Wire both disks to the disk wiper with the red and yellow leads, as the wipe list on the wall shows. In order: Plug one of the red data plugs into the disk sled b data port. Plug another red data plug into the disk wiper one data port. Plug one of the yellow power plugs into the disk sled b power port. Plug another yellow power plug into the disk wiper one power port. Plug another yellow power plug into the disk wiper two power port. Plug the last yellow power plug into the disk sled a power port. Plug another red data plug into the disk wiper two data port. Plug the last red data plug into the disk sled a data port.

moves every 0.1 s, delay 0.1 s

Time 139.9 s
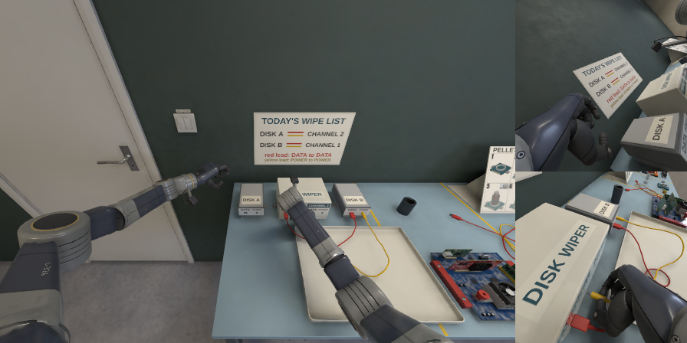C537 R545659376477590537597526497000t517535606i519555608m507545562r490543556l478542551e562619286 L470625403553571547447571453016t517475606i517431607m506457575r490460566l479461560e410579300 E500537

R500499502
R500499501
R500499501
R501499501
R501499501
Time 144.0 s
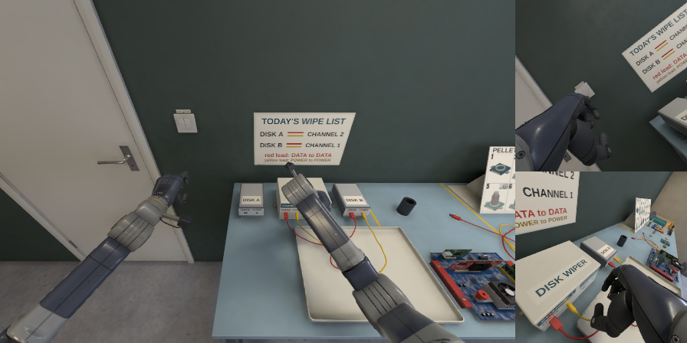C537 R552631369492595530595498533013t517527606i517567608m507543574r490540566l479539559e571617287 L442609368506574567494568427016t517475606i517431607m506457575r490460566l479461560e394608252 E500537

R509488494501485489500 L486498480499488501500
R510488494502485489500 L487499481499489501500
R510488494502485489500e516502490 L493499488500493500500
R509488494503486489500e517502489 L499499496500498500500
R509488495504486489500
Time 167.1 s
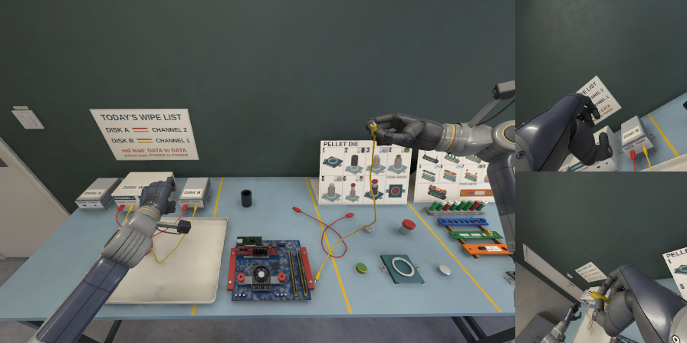C537 R568545351402514486485498599000t519535606i519555608m507545563r490543556l478542551e620586269 L436608360494574567506567426016t517475606i517431607m506457575r490460566l479461560e400617244 E500537

R498468503500510508500e504492498
R498468503500510507500
R499468503500509507500
R499467502500508507500
R498468502500507506500
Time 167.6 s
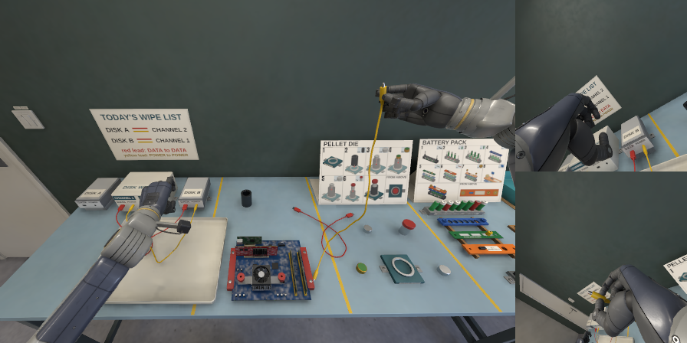C537 R567527354400500504504498600000t519535606i519555608m507545563r490543556l478542551e622581268 L436608360494574567506567426016t517475606i517431607m506457575r490460566l479461560e400617244 E500537

R498468502500507505500e505478500
R498467501500506504500
R499467500500504503500
R499466500500503503500
R499466500
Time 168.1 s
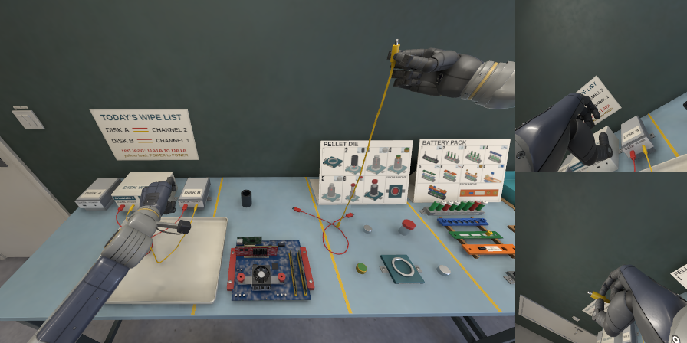C537 R567508356402491515516499599000t519535606i519555608m507545563r490543556l478542551e624571268 L436608360494574567506567426016t517475606i517431607m506457575r490460566l479461560e400617244 E500537

R499466499e499473506
R499467498
R500470497
R500482498
R499494499
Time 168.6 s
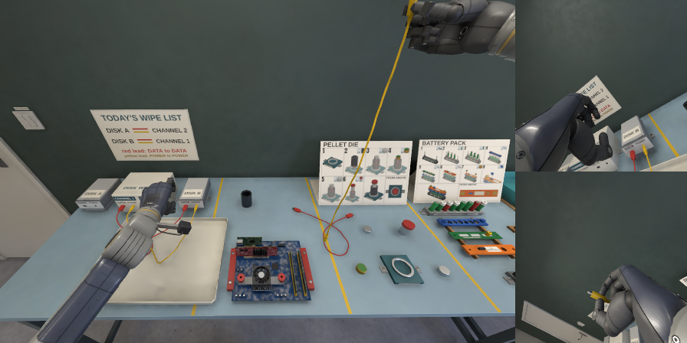C537 R567490356402490517517500599000t519535606i519555608m507545563r490543556l478542551e623556272 L436609360494574567506567426016t517475606i517431607m506457575r490460566l479461560e401618244 E500537

hold
hold
hold
hold
hold
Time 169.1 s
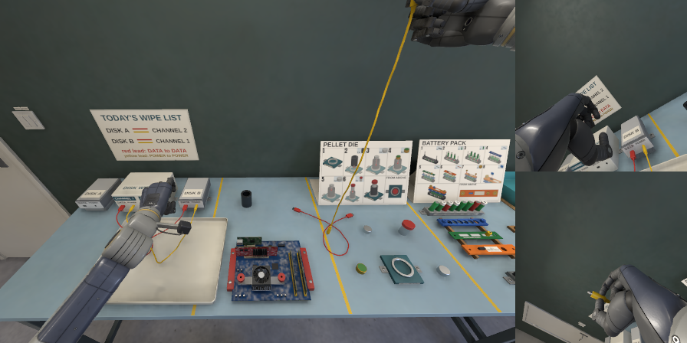C537 R567490356402490517517500599000t519535606i519555608m507545563r490543556l478542551e623556272 L436609360494574567506567426016t517475606i517431607m506457575r490460566l479461560e400617244 E500537

B500501500
Rt500506497 B500504500
B500509500
B501514500
B501519500
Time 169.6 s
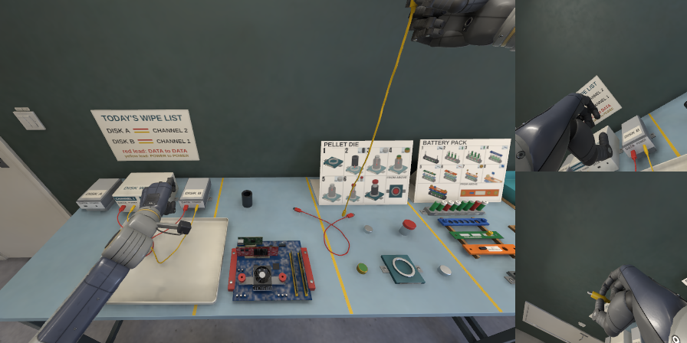C537 R567490356402489517517500599000t518535606i519555608m507545563r490543556l478542551e622556272 L435608360494574567506567426016t517475606i517431607m506457575r490460566l479461560e399617244 E500537

B501524501
B501529501
B501534500
B501538500
B502542501
